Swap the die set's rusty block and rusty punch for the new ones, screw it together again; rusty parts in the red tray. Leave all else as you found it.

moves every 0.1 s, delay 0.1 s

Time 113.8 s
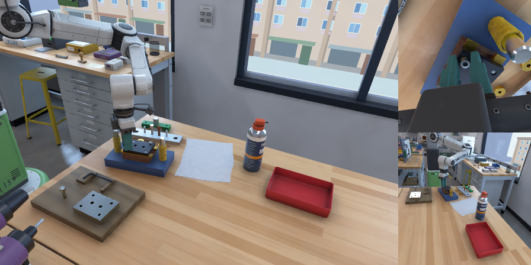C532 R440650462500600500467500595018e426571541

R499500500500562499488
R500500500500562499500e505485497
R500500500500558500500
R500499500500537500500
hold
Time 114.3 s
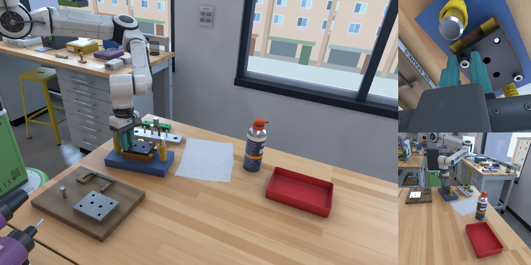C532 R440650462500600500567500574016e428564539

R500499500500503500500
hold
hold
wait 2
R500499500500475500500
R500499500500450500500e497508503
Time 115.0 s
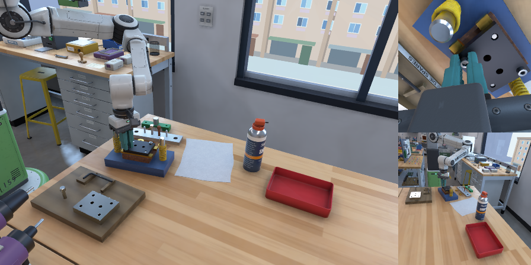C532 R440650462500600500571500570011e428564539

R500499500500439500500
R500499500500438500500
R500499500500437500500e495514504
R500499500500438500500
R500499499500438500500
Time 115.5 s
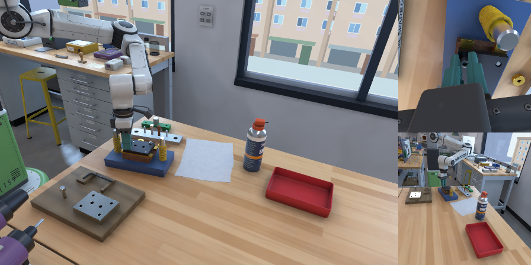C532 R440650463500600500478500597011e426570541

R500499499500438500500e494516502
R500499499500438500500
R500499499499438500500e493516502
R500499499499437500500
R500499499500438500500
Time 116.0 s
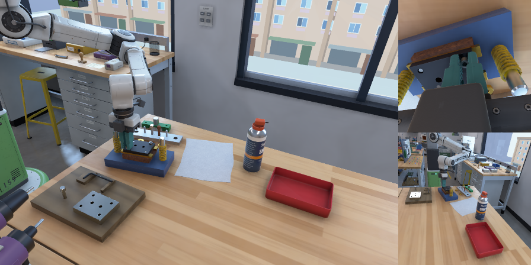C532 R440650463500600500403500523011e423579542

R500499499500438500500e491520500
R500499499499438500500
R500499499499438500500
R500499499500438500500e490522497
R501499499500438500500
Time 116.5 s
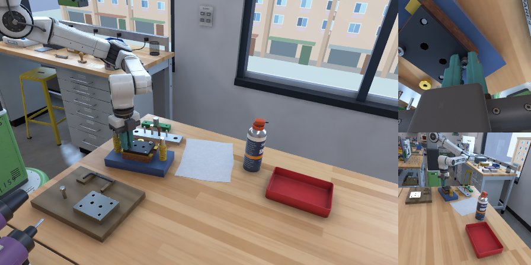C532 R440650463500600500437500422011e418590542

R501499499499438500500
R501499499499437500500e487525494
R501499500500437500500
R501499500500438500500
R501499500500438500500e484525489
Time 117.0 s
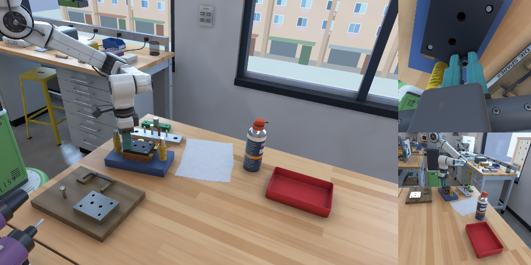C532 R440650462500600500543500410011e411602539

R501499500500438500500
R500499500500442500510e485522487
R500499500500463500507
R500499500500485500500
hold
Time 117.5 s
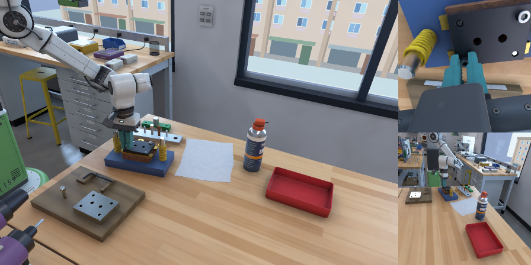C532 R440650462500600500598500482011e404614534

hold
hold
R500500500500505500500
R500500500500524500500
R500500500500545500500e514480511
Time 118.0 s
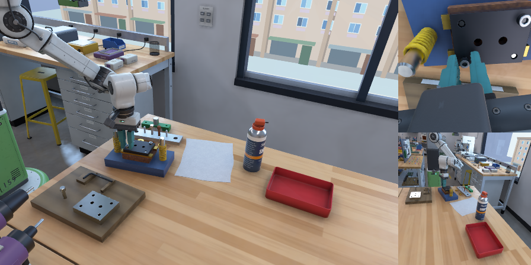C532 R440650463500600500599500486018e404614534

R500499500500557500500
R500499500500559500500
R499500500500559500500e515475511
R499500500500559500500
R500499500499560500500
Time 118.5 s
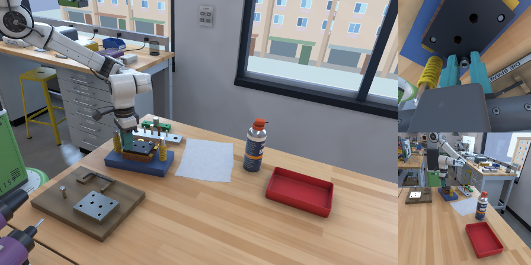C532 R440650462500600500546500411018e411603539

R500499499499560500500e512475507
R500499500500559500500
R500500500500559500500
R500500500500559500500e511478502
R500499500500559500500
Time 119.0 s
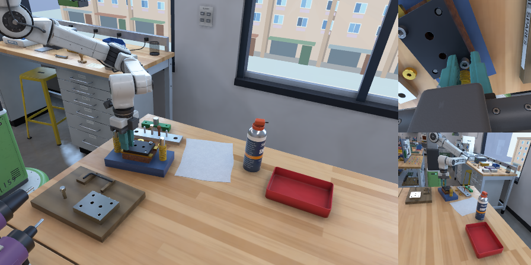C532 R440650462500600500444500417018e418590542

R499499500500559500500
R499500500499559500500e508480501
R500500500499559500500
R500499501500559500500
R500499500500559500500e507482499
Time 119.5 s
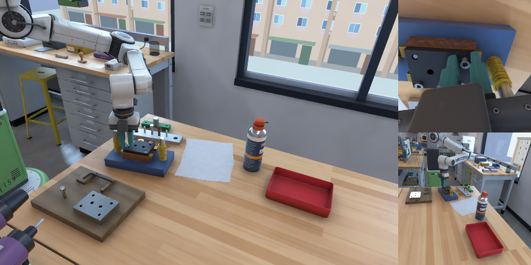C532 R440650462500600500400500498018e423579542

R500499500500560500500
R500500500500560499500
R499500500499559500500e506483498
R499500500499559500500
R500499500500559500488
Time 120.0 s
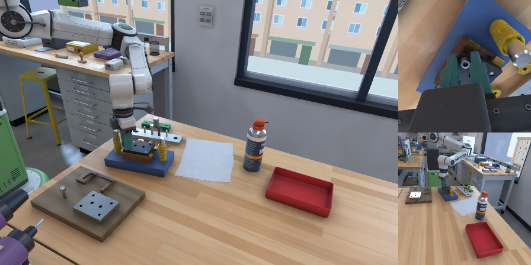C532 R440650462500600500460500592018e426571541

R500499500500559500500
R500500500500555500500e504487498
R500500500499536500500
hold
R500499500500503500500
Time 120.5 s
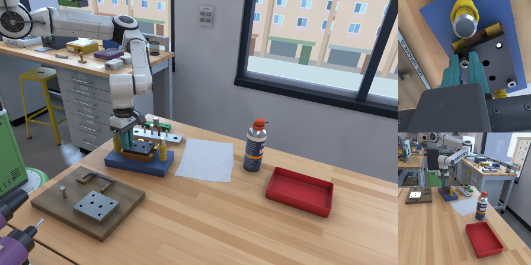C532 R440650462500600500547500588013e428564539

hold
hold
hold
hold
R500499500500476500500
R500499500500452500500
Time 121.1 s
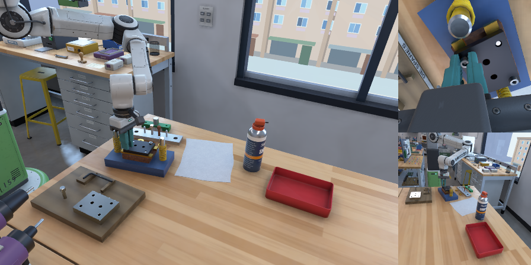C532 R440650462500600500552500585011e428564539

R500499500500441500500e496512503
R500499500500441500500
R500499500500441500500
R500499500500441500500e495514502
R500499499500441500500
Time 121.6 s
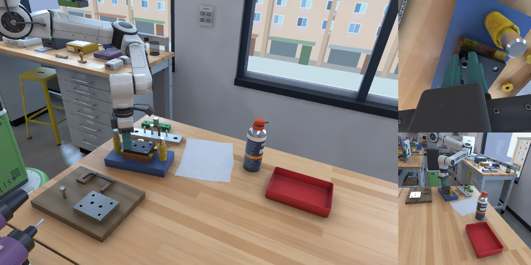C532 R440650463500600500459500591011e426571541

R500499499500440501500
R500499499500440501500e494516501
R500499499500441500500
R500499499500441500500
R500499499500441500500e492519500
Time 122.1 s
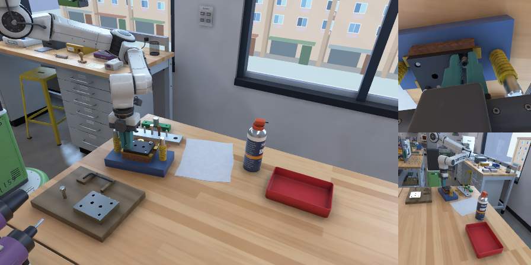C532 R440650463500600500400500508011e423579542

R500499499500441500500
R500499499500441500500
R500499499500440500500e490521499
R501499499499440500500
R501499499500441500500e489522497
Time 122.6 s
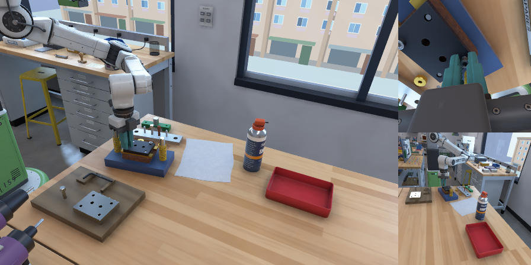C532 R440650463500600500445500417011e418590542

R501499499500441500500
R501499500500441500500e488522495
R501499500500441500500
R501499500500440500500
R500499499500440500500e486524490
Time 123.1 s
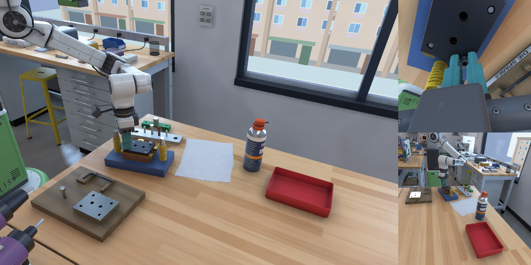C532 R440650462500600500546500411011e412602539

R500499500500441499500
R500498500500445499500
R500498500500464500500e492513492
hold
hold
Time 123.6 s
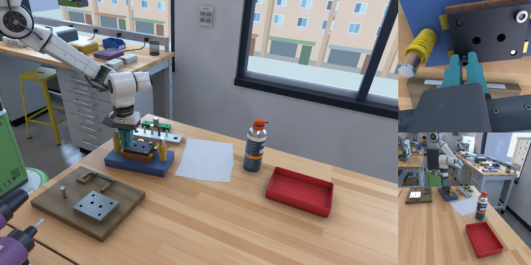C532 R440649462500600499599500486011e404613534

hold
hold
R500501500500500500515
R500502500e503495503
hold
hold
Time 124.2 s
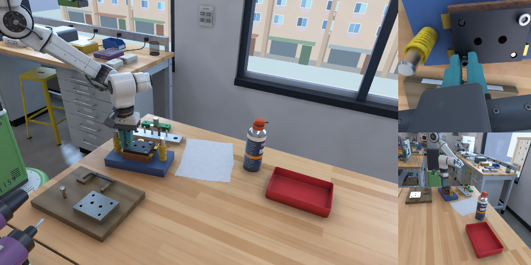C532 R440650462500600500599500487011e405612535

hold
hold
hold
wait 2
R500492500500513500500e515479509
R500485500500528500500e527458517
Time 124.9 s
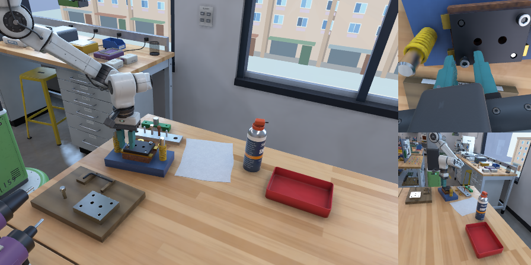C532 R440650462500600500599500487026e405612535

R501481501500543500500e527454516
R503482502500553500500e520462511
R507488503500558500500e515470508
R509495504500559500500e511474507
R510498504500559500500e509476506
